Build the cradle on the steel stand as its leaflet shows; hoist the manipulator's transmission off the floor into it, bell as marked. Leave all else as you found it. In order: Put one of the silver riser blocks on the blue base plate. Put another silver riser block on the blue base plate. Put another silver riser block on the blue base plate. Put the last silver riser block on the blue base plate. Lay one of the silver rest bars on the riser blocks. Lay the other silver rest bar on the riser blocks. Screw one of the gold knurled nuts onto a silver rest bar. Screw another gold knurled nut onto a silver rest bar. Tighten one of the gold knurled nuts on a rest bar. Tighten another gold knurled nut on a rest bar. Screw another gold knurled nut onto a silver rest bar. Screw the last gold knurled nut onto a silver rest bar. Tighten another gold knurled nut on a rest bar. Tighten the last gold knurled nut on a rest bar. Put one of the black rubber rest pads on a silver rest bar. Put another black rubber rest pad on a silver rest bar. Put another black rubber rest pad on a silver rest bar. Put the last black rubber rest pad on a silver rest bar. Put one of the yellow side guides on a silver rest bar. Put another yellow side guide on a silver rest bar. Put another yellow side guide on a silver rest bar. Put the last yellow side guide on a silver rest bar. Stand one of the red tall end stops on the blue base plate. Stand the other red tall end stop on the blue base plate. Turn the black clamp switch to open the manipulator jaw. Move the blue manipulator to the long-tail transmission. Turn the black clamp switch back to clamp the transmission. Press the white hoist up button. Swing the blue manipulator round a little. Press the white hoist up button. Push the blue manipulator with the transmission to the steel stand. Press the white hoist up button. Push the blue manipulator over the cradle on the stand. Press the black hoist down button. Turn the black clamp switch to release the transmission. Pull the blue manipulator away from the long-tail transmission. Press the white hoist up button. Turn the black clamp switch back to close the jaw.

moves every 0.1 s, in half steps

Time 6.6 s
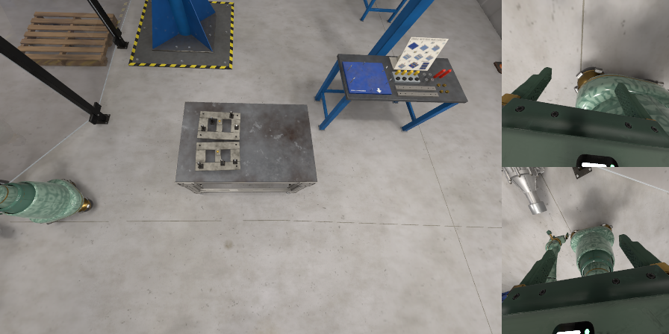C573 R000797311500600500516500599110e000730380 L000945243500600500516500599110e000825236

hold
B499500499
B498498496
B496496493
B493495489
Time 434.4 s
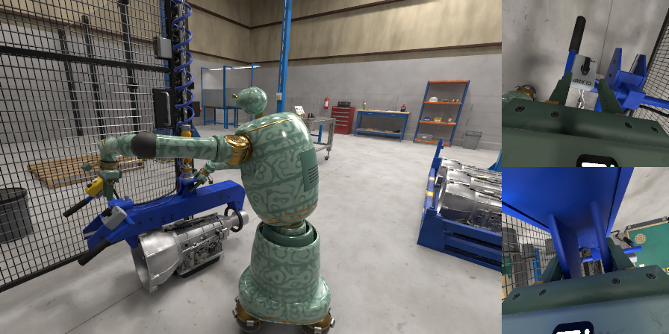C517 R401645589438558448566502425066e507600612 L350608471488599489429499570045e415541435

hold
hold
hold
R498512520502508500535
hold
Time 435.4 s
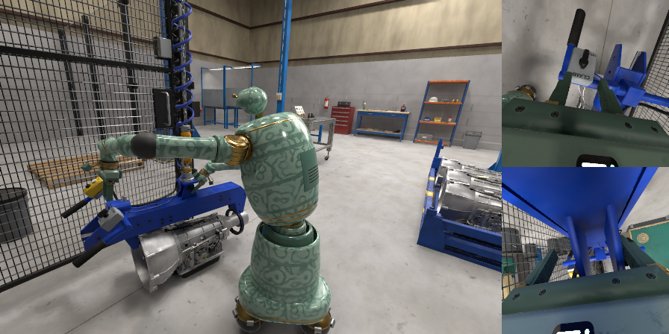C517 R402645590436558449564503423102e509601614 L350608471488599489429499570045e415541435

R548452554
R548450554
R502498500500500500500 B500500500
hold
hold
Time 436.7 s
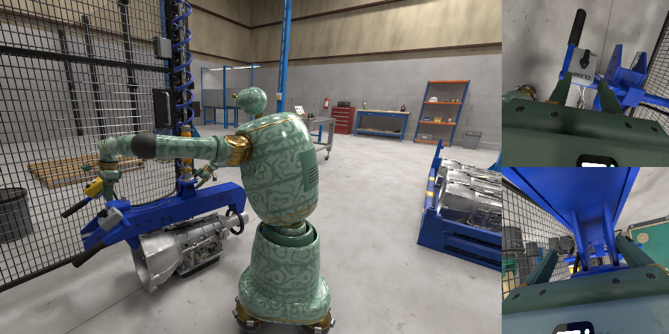C517 R407640594436558450563503423101e515601619 L350608471488599489429499570045e415541435

R520480520
R542460536
R552452542
R548456536
R530474522
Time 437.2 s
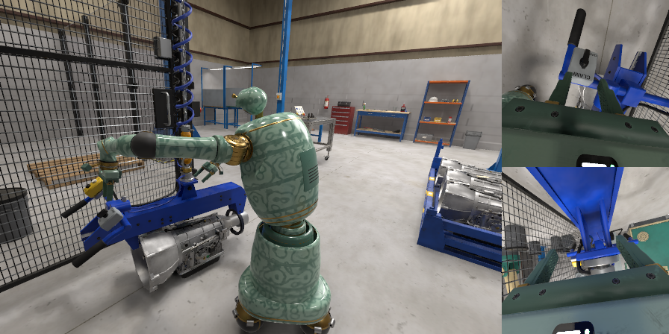C517 R418630603435558451562504422101e525598628 L350608471488599489429499570045e415541435

hold
R502498500
hold
hold
hold
R522494506510488500505 L484462520500512498460
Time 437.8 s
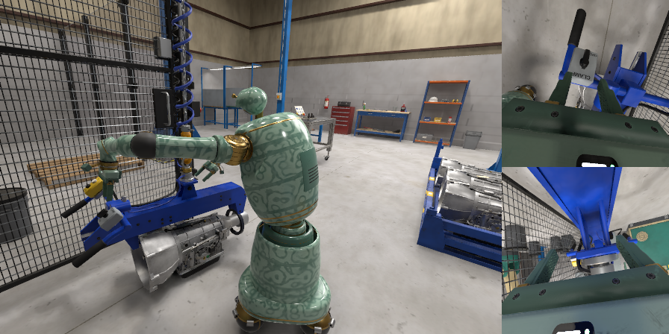C517 R419630603436559450564504423101e526597629 L350607471488599489430499571045e415541435

R542488514522478498500 L466424540500526498460
R550486518526474498500 L464410550498532498460
R550488516524474498500 L466416550498532498485
R548486518524474498500 L468422552500534498500
R548486518526472498500 L476430550500536498500
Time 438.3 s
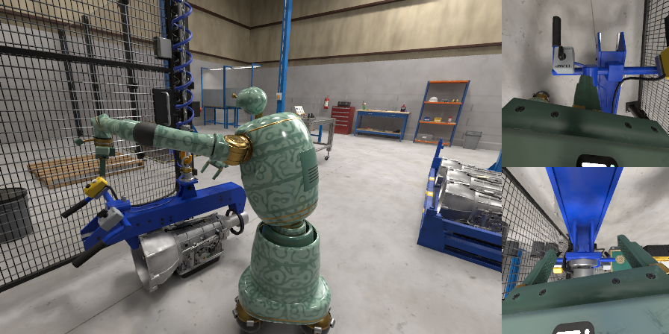C517 R432626608449571452580520444106e532591636 L340585485488599493456501590000e409534451

R550486516526472496500 L484442546498536498500
R550486516526474496500 L492454542498534498500
R550486518526474498500 L500468540498536496500
R550486518524474498500 L508480536498536496500
R550486520526472496500 L512490530498536498500
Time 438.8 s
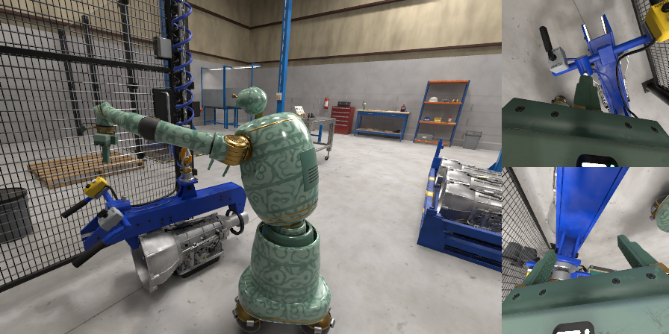C517 R445623613461583460591529471106e538584641 L339575497489599495489503599000e408531464

R548486520526472496500 L514498522500536498500
R548484518526474498500 L518504518500536498500
R548484520526474498500 L520508518498536498500e500500490
R550486520524474496500 L524512516498536496500e502500488
R548486520524472496500 L526518514500536496500
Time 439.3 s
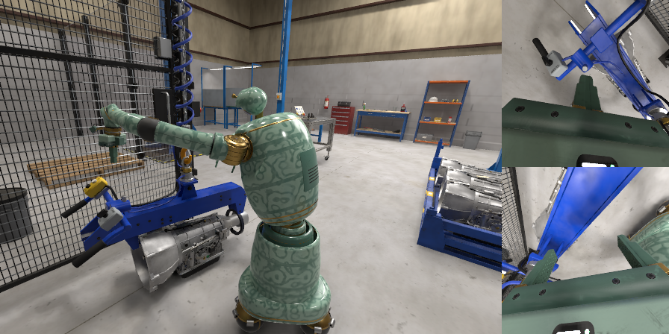C517 R458619619471592473595530502106e544577645 L344578502491600498524505597000e408532462

R546484520526472496500 L530524512500534496500
R548484520526474498500 L534528512500536496500
R548484520526474498500 L536532512500536496500
R546484520524474496500 L538536510498534496500
R546484522524474496500 L540542508498536496500
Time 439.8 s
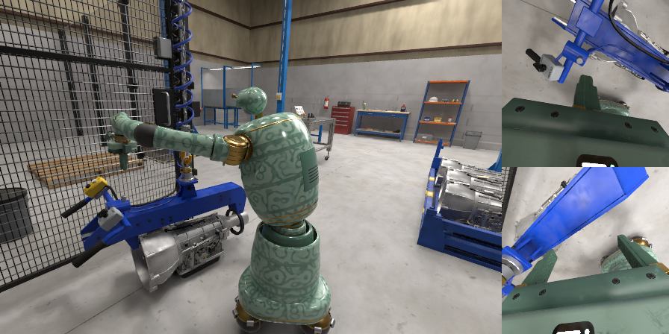C517 R471615625478597490591524533106e552571647 L354587505493600499556505583000e408536455

R546484522526474498500 L546546508500536496500
R544482520526476498500 L548548506500534496500
R546482520524474496500 L550554506500536496500
R544484520524474496500 L552558506500536496500
R544484522526474498500 L554560504500536496500
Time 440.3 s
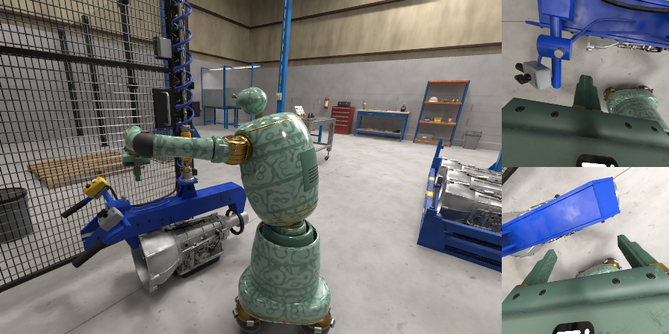C517 R483610631480597510580511559106e562566647 L367603508496600500581503558000e409543447

R546482522526474498500 L554560502498536496500
R542484518522478498500 L552556504498534496500e502518490
R524490510512486498500 L530532502500520498500e502506494
R508496504 L510508500
R502498502502500500500
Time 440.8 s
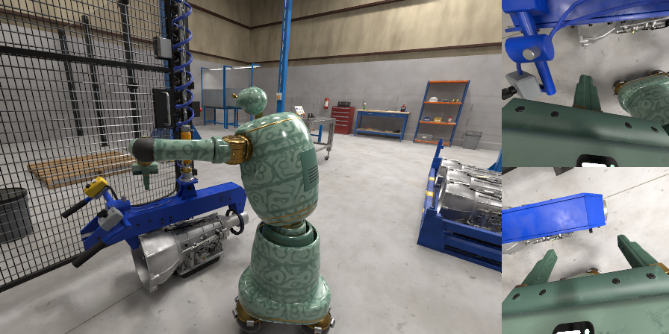C517 R490608634479596520571501570106e570562646 L376612508498600500591502541000e410547445

hold
hold
R500498498
R500488498e500496498 L500486500e502502498
R502470498e502480494 L502468500e508496498
R504454498e504464492 L502454498e512482498
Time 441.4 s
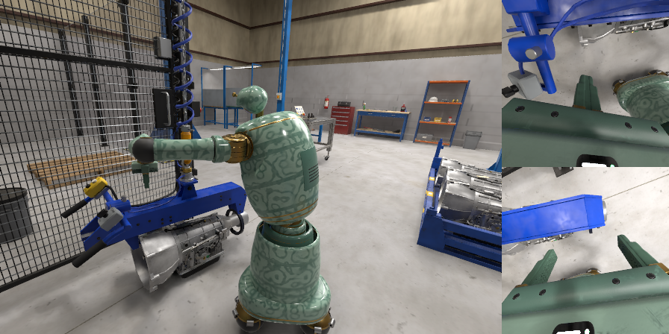C517 R490604634478596520571501570106e571560646 L376609508498600500591501541000e410547444

R502448498500500502500e502460492 L502446498502500502500e512476500
R500450500e502462492 L502450500e512476502
R500454500e500460492 L500454500e510472506
R502460500e500462492 L500460498e510472508
R500466500e500466492 L500468500e510476508
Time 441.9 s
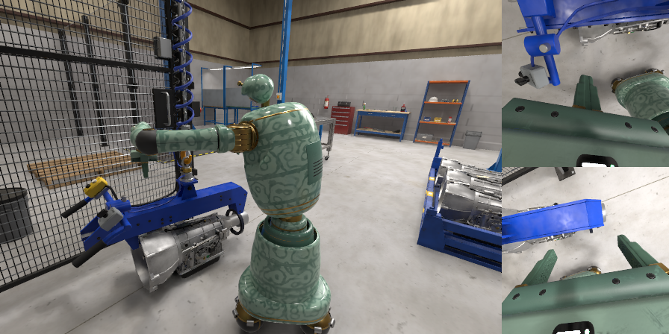C517 R491591634478595520571502570106e571549644 L376595508498600501591502541000e414539445

R500472500500500498500e500468492 L500474500498500498500e510480510
R500484500e500474492 Le508488510
hold
hold
R500500500
